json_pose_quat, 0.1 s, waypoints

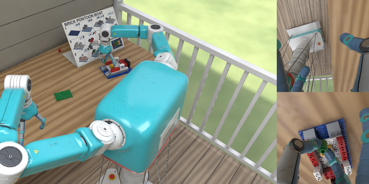R 495 -403 103, 1 1 -100, -1 -100 -1, 10, tips 0 -12 123, 75 0 122, 0 11 123, -76 0 122. L 331 331 301, 1 0 -100, 87 49 0, 73, tips 0 43 123, 94 0 111, 0 -43 123, -93 0 111. Base. Camera -287 727 1134, 30 -66 -68, -86 -50 10
{"right": {"position": [0.495, -0.403, 0.103], "rotation": [0.005, -1.000, 0.007, -0.006], "gripper": 0.010, "thumb": [0.000, -0.012, 0.123], "index": [0.075, 0.000, 0.122], "middle": [0.000, 0.011, 0.123], "ring": [-0.076, 0.000, 0.122]}, "left": {"position": [0.331, 0.331, 0.301], "rotation": [0.003, 0.505, 0.863, 0.001], "gripper": 0.073, "thumb": [0.000, 0.043, 0.123], "index": [0.094, 0.000, 0.111], "middle": [0.000, -0.043, 0.123], "ring": [-0.093, 0.000, 0.111]}, "base": [0.000, 0.000, 0.000]}

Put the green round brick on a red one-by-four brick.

{"right": {"position": [0.504, -0.428, 0.099], "rotation": [0.005, -1.000, 0.000, -0.008], "gripper": 0.000, "thumb": [0.000, 0.001, 0.116], "middle": [0.000, -0.006, 0.112]}, "left": {"position": [0.331, 0.330, 0.301], "rotation": [-0.003, 0.505, 0.863, 0.002], "index": [0.097, 0.000, 0.109], "ring": [-0.095, 0.000, 0.109]}}
